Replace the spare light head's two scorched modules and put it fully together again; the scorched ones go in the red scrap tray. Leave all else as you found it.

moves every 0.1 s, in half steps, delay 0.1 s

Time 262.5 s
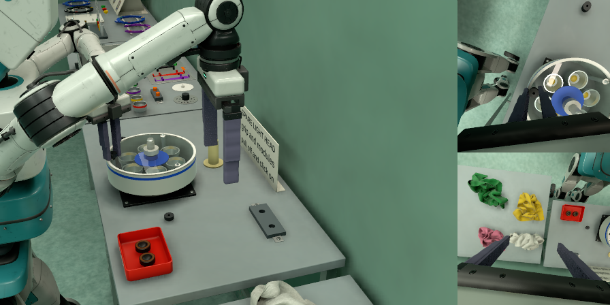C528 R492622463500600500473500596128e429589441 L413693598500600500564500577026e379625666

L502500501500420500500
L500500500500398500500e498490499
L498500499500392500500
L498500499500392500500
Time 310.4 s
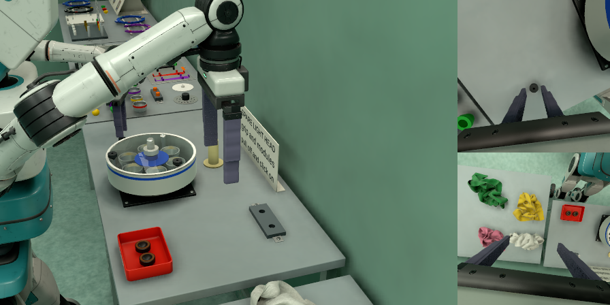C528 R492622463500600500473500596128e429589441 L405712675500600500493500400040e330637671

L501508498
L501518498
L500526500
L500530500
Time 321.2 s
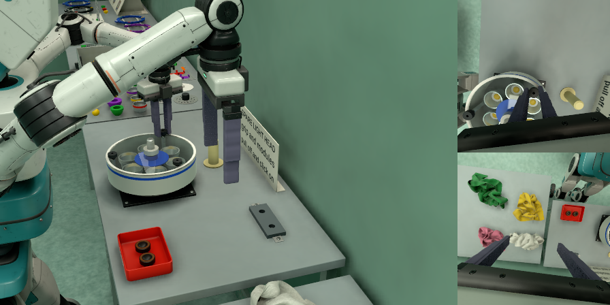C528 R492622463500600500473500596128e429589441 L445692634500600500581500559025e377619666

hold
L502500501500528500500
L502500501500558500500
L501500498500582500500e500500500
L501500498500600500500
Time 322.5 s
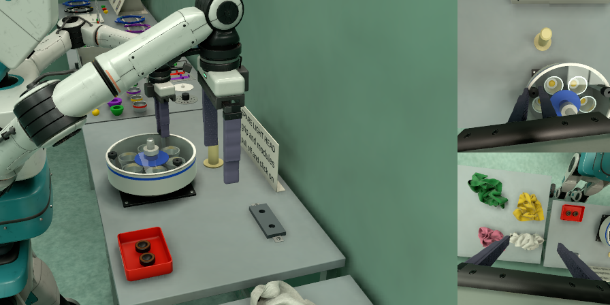C528 R492622463500600500473500596128e429589441 L446692634500600500525500403025e377623666

L499500502500610500500
L499500502500610500500
L499500502500608500500
L499500502500608500500e500500500
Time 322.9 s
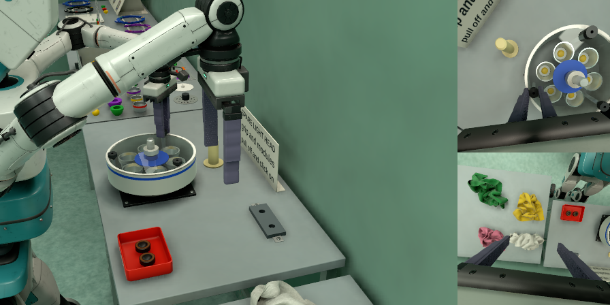C528 R492622463500600500473500596128e429589441 L446692634500600500445500417025e378624667

L499500502500610500500
L499500502500610500500
L499500502500608500500
L500500503500608500500e500500500
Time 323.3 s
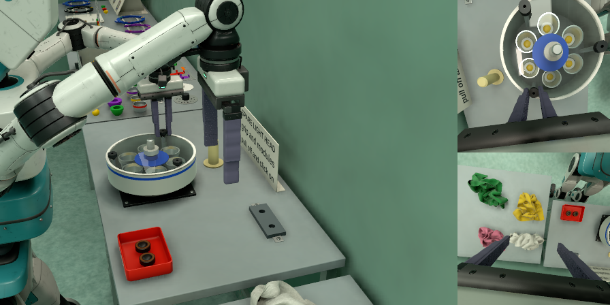C528 R492622463500600500473500596128e429589441 L445692634500600500401500485025e378625667

L500500503500610500500
L500500503500610500500
L500500503500610500500
L500500503500608500500
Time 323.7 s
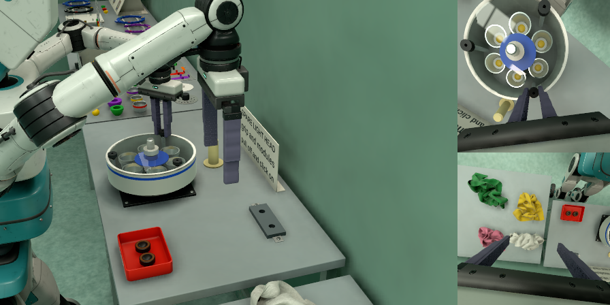C528 R492622463500600500473500596128e429589441 L445692634500600500422500563025e378626667

L500500503500608500500e500500500
L502500501500606500500
L502500501500592500500
L502500501500566500510
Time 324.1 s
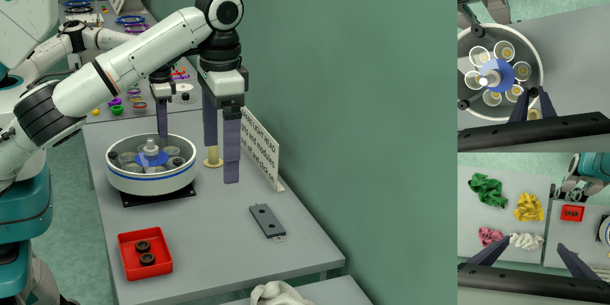C528 R492622463500600500473500596128e429589441 L445692634500600500491500600025e378626667

L502500501500510500500
L502500501500456500500
L502500501500420500500e501492498
L500500500500400500500
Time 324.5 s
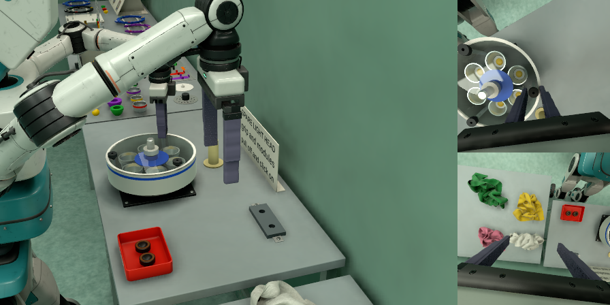C528 R492622463500600500473500596128e429589441 L445692634500600500487500599035e378626667

L501498498500392500500
L498500499499390502500
L498502499500390500500e498490499
L500500500500390500500
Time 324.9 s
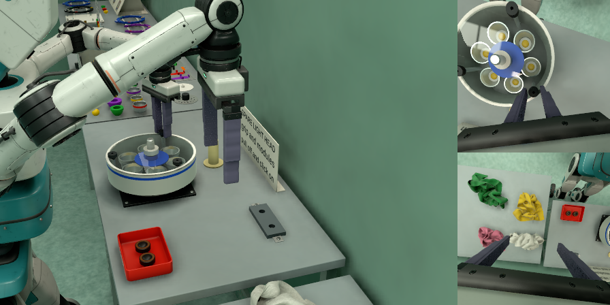C528 R492622463500600500473500596128e429589441 L445692634499600500418499558035e378625667

L501498498500392500500
L500500500500392500500
L500502500500390500500
L500500500500390500500e497492500
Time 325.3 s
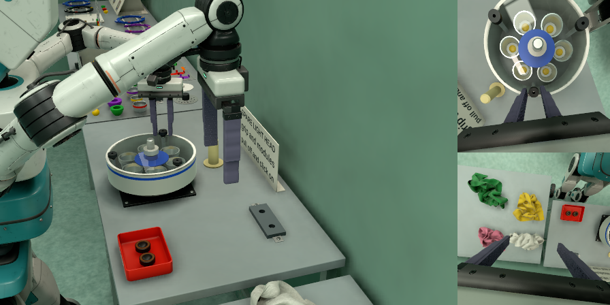C528 R492622463500600500473500596128e429589441 L445692634499600500402499479035e378625667

L500500500500392500500
L501500498501392498500
L500500500501390498500
L502498501500390500500e498492499
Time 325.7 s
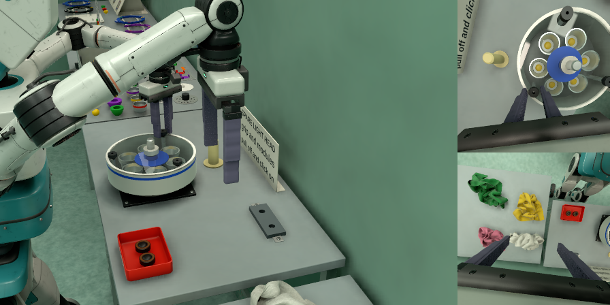C528 R492622463500600500473500596128e429589441 L445692634500600500450500413035e377623667

L500500500500390500500
L500500500500392500500
L500500500500392500500
L500500500500390500500e498490499
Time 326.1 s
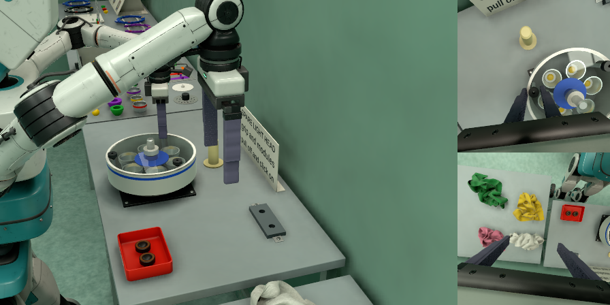C528 R492622463500600500473500596128e429589441 L445692634500600500530500405035e377622666

L500500500501390498500
L500498500501392498500
L500500500500392500500
L500500500500390500500e503490497
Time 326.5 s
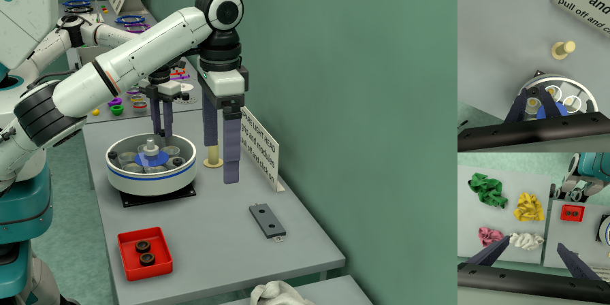C528 R492622463500600500473500596128e429589441 L445692634501600501591499458035e377621666

L500500500500390500500
L500500500500394500483
L500500500499410502500
L500500500500430500500
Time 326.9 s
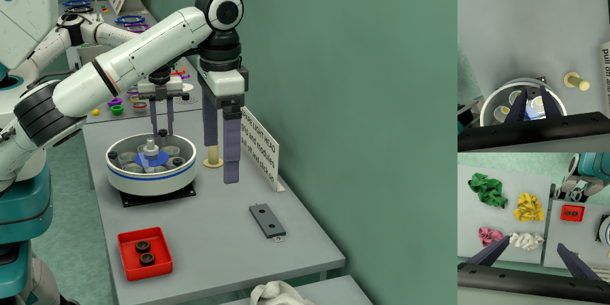C528 R492622463500600500473500596128e429589441 L445692634500600501593500537033e378620666

L502500501500460500500
hold
hold
L502500501500502500490
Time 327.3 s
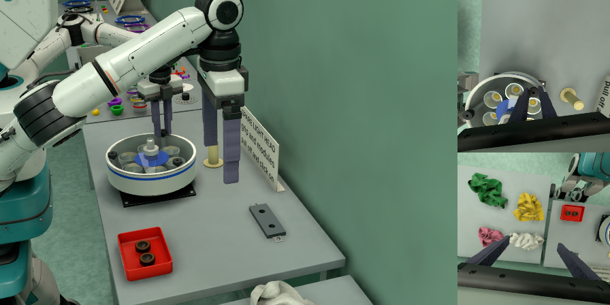C528 R492622463500600500473500596128e429589441 L445692634500600501581500559025e378620666

hold
hold
L502500501500528500500e497496500
L502500501500558500500
L502500501500584500500
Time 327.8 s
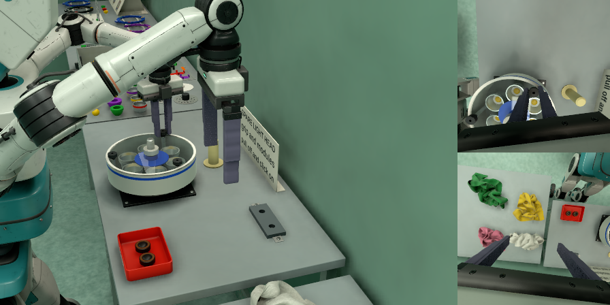C528 R492622463500600500473500596128e429589441 L445692634500600501592500540025e378619666

L502500501500600500500
L500500500500608500500e499504502
L500500500500610500500
L500500500500610500500
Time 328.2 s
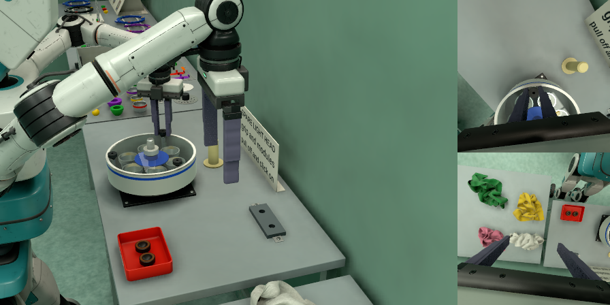C528 R492622463500600500473500596128e429589441 L445692634500600501593500463025e377621666

L500500500500610500500
L500500500500610500500e500500500
L500500500500608500500
L500500500500608500500
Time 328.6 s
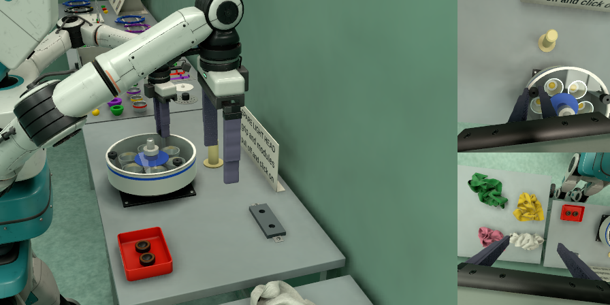C528 R492622463500600500473500596128e429589441 L445692634501600500535500406025e377622666

L500500500500610500500
L500500500500610500500
L500500500500610500500e500500500
L499500502500610500500
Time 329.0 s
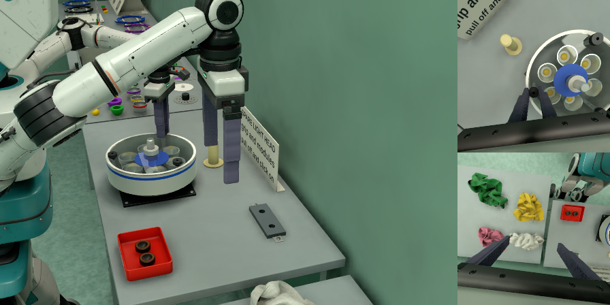C528 R492622463500600500473500596128e429589441 L445692634501600500454500411025e377623667

L499500502500608500500
L499500502500608500500
L499500502500610500500
L499500502500610500500e504500498
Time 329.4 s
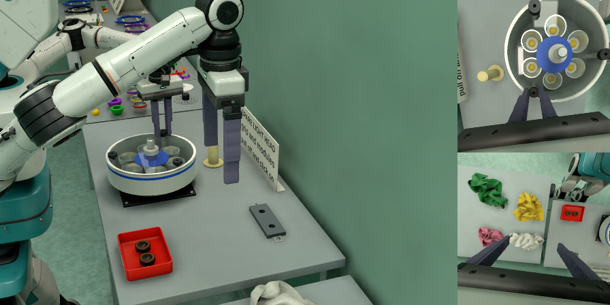C528 R492622463500600500473500596128e429589441 L445692634500600499403500475025e377625667

L500500503500608500500
L500500503500608500500
L500500503500610500500
L500500503500610500500e504500498
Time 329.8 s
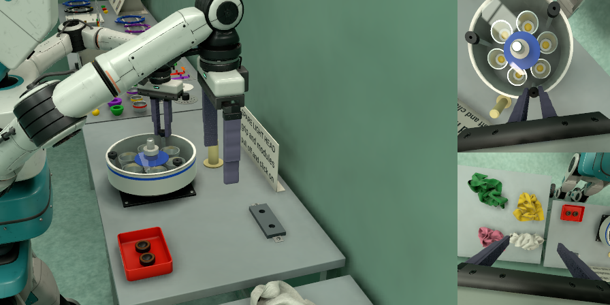C528 R492622463500600500473500596128e429589441 L445692634500600499416500554025e378626667

L500500503500610500500
L500500503500608500500
L502500501500606500500
L502500501500590500500
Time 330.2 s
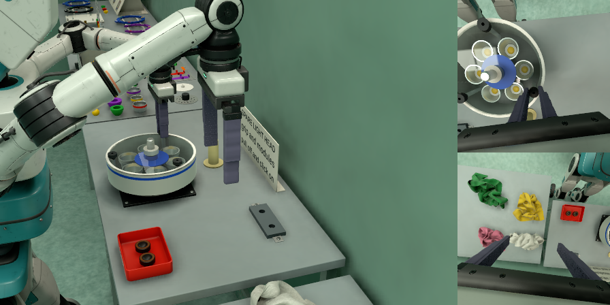C528 R492622463500600500473500596128e429589441 L445693634499600500483500599025e378626667

L502500501500566500510e501494498
L502500501500512500500
L502500501500458500500
L500500500500420500500
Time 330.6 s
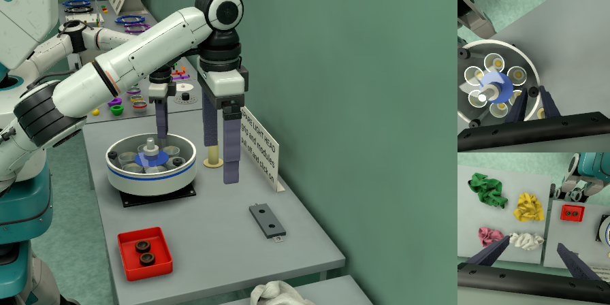C528 R492622463500600500473500596128e429589441 L445692634499600500495500600035e378626667

L498500499500398500500
L498500499500392500500
L500500500500390500500e501492498
L500500500500390500500
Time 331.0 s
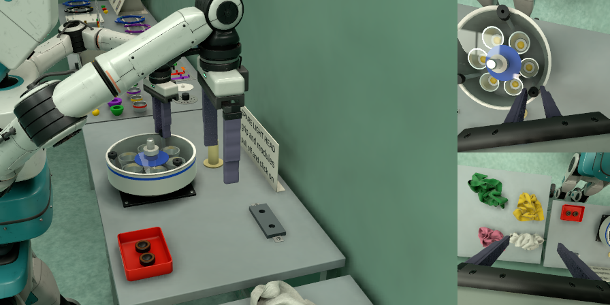C528 R492622463500600500473500596128e429589441 L445693634499600500425500566035e378625667

L500500500500392500500
L500500500500392500500
L502500501500390500500e497494500
L500500500500390500500
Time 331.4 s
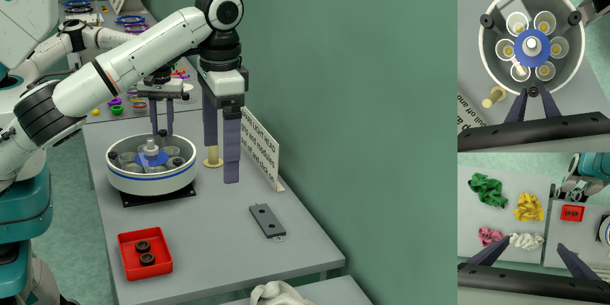C528 R492622463500600500473500596128e429589441 L445693634500600500401500489035e378624667

L501500498500390500500
L501500498500392500500
L500500500500392500500e498490499
L500500500500390500500
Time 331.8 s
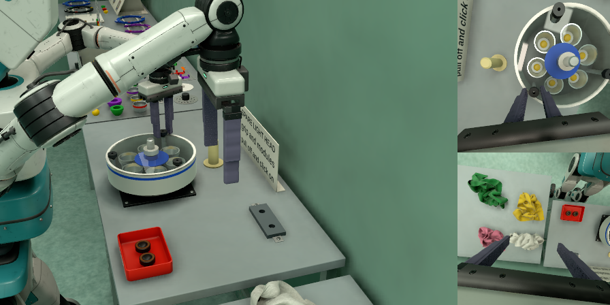C528 R492622463500600500473500596128e429589441 L445693634500600499441499419035e378623667

L500500500500390500500
L500500500500392500500
L500500500501392498500
L500500500501390498500e498490499
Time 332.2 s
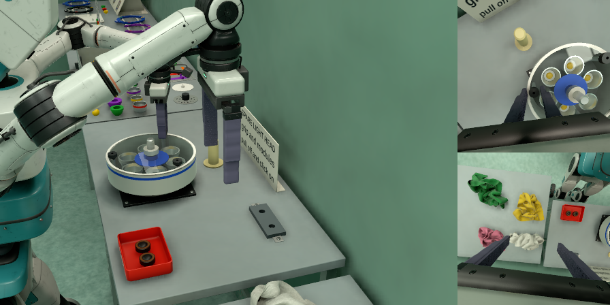C528 R492622463500600500473500596128e429589441 L445692634501600500520500402035e377623667

L500500500500390500500
L500500500500392500500
L499500502500392500500
L500500500500390500500e503490497
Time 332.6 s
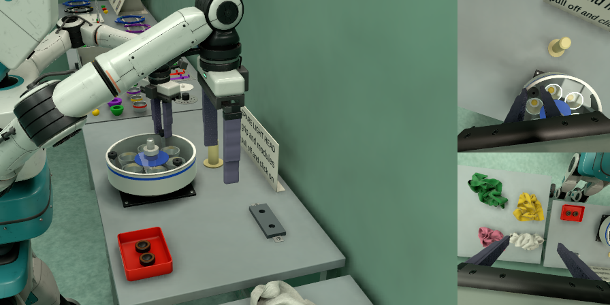C528 R492622463500600500473500596128e429589441 L445693634501600501586500449035e377622666

L500500500500390500500
L500500500500392500500
L500500500500394500483
L500500500500408500500
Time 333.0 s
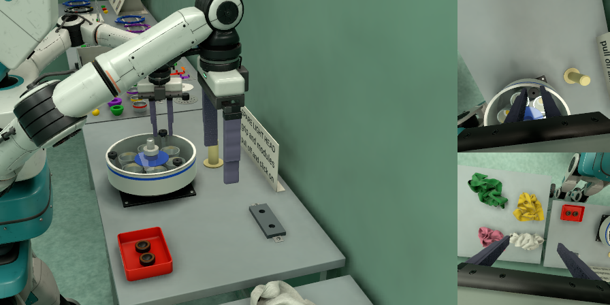C528 R492622463500600500473500596128e429589441 L445693634500600501596500529035e378620666

L500500500500430500500e503492497
L500500500500462500500
L501500498500488500500
hold
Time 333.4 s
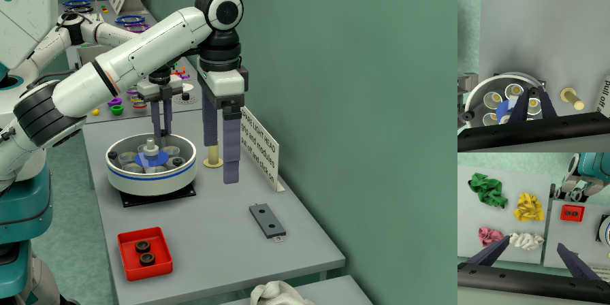C528 R492622463500600500473500596128e429589441 L445693634500600501581500559025e378619666

hold
L502500501500500500490
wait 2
L503500500500528500500
L503500500500560500500
L501500498500584500500
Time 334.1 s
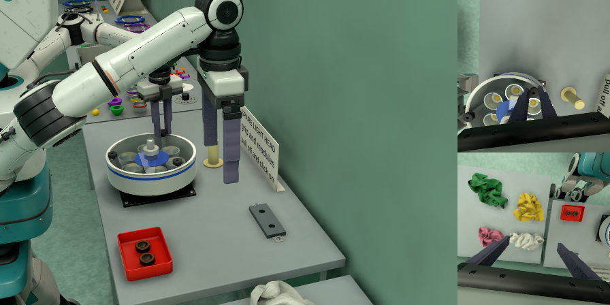C528 R492622463500600500473500596128e429589441 L445693634500600501588500547025e378620666

L501500498500602500500e500500500
L501500498500610500500
L501500498500610500500
L500500500500608500500
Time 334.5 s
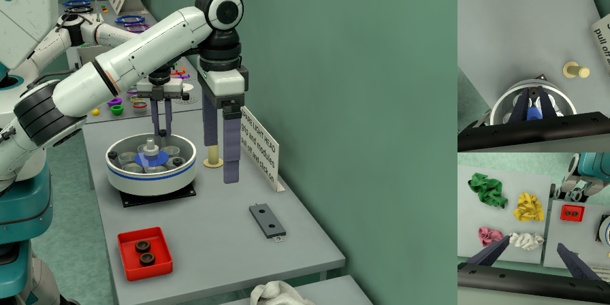C528 R492622463500600500473500596128e429589441 L445693634501600501596500472025e377621666

L500500500500608500500
L500500500500610500500e500500500
L500500500500610500500
L500500500500610500500
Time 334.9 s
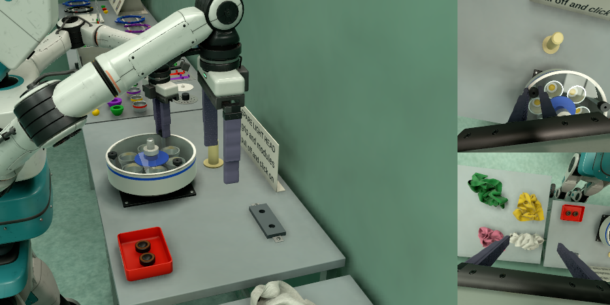C528 R492622463500600500473500596128e429589441 L446693634501600500544500410025e377622666

L500500500500610500500
L499500502500608500500
L499500502500608500500
L499500502500610500500e500500500
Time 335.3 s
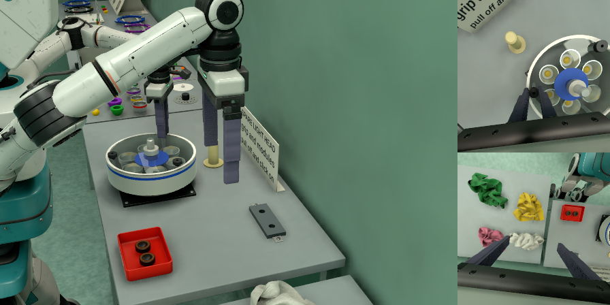C528 R492622463500600500473500596128e429589441 L446693634501600499464500407025e377624667

L499500502500610500500
L499500502500608500500
L499500502500608500500
L500500503500610500500
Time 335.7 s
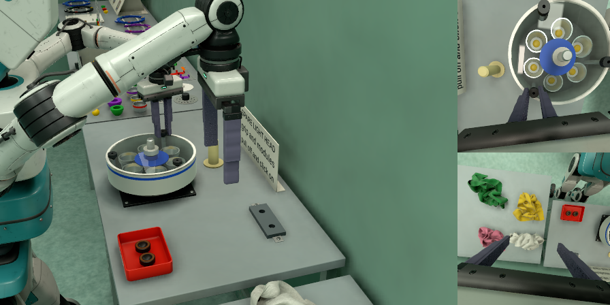C528 R492622463500600500473500596128e429589441 L445693634500600499407500464025e378625667

L500500503500610500500e500500500
L500500503500608500500
L500500503500608500500
L500500503500610500500
